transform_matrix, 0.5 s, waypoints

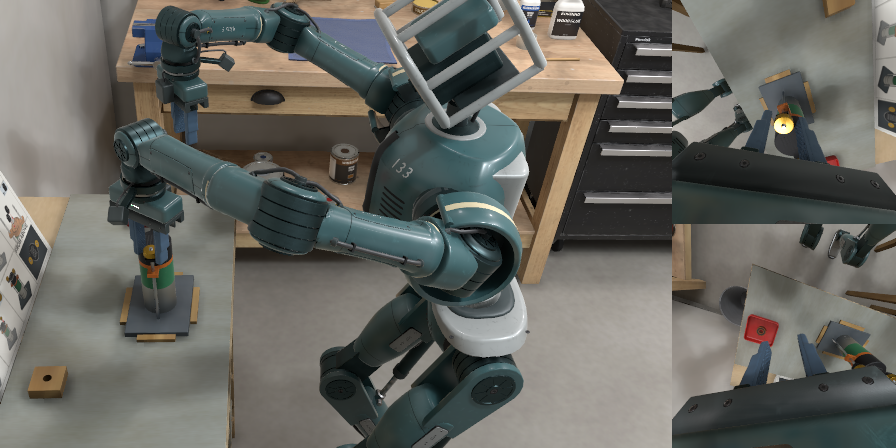R 491 -177 248, 0 0 -100, -53 85 0, 38. L 530 95 183, 1 0 -100, 84 -54 1, 34. Base. Camera 356 1043 988, -11 -78 -61, -99 8 7
right matrix: -0.849 -0.528 -0.003 0.491 -0.528 0.849 -0.005 -0.177 0.005 -0.002 -1.000 0.248; gripper: 0.038
left matrix: 0.543 0.840 0.011 0.530 0.840 -0.543 0.002 0.095 0.007 0.008 -1.000 0.183; gripper: 0.034
base: 0.000 0.000 0.000

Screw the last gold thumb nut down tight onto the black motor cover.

right matrix: -0.849 -0.528 -0.003 0.491 -0.528 0.849 -0.004 -0.176 0.005 -0.002 -1.000 0.248
left matrix: -0.204 0.979 0.009 0.529 0.979 0.204 -0.001 0.095 -0.003 0.009 -1.000 0.183; gripper: 0.019
base: -0.001 0.000 0.000
